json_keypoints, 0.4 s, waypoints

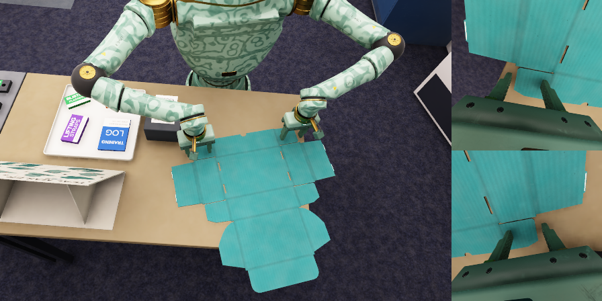R 471 -169 775, 1 8 -100, 3 -100 -8, 60. L 462 166 775, 1 -7 -100, 2 -100 7, 60. Base. Camera 971 -241 1745, -44 15 -88, 20 98 6
{"right": {"points": [469.2, -178.8, 894.7, 469.6, -129.6, 778.2, 472.0, -209.3, 772.0]}, "left": {"points": [461.3, 174.3, 894.5, 462.9, 125.9, 777.6, 461.0, 205.9, 772.0]}, "base": [0.0, 0.0, 0.000]}

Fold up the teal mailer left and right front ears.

{"right": {"points": [468.6, -167.9, 893.0, 468.6, -117.5, 777.0, 471.0, -197.2, 770.0]}, "left": {"points": [462.1, 162.4, 892.8, 463.6, 113.3, 776.2, 461.6, 193.3, 770.1]}}
